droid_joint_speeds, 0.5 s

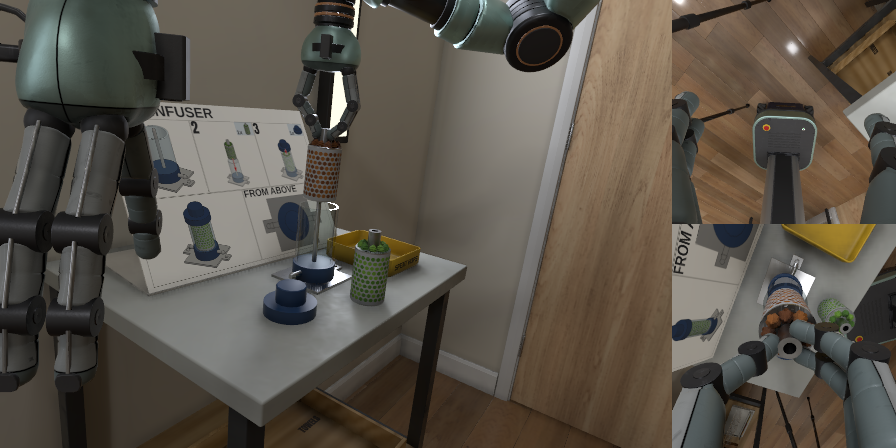R joints 11 38 95 38 -104 -159, 462 -436 251, 0 0 -100, -95 30 0, 7, tips 0 -11 145, 12 13 146, -12 14 146. L joints 57 -19 17 -11 -75 109, 622 30 187, 0 0 -100, 0 -100 0, 126, tips 0 75 145, 12 -74 147, -12 -74 147. Torso joints 925. Base. Camera 534 277 297, -14 -95 -27, -99 12 9

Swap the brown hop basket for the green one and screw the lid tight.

[-0.56, 0.64, 0.16, 0.59, 0.52, 0.01, 1.00, 0.000, 0.000, 0.000, 0.000, 0.000, 0.000, 0.000, 0.000, 0.000, 0.02, 0.00, -0.05, 0.01, 0.02, 0.00, 0.00, 0.000, 0.000, 0.000, 0.000, 0.000, 0.000, 0.000, 0.000, 0.000, 0.000, 0.000, 0.000, 0.000]
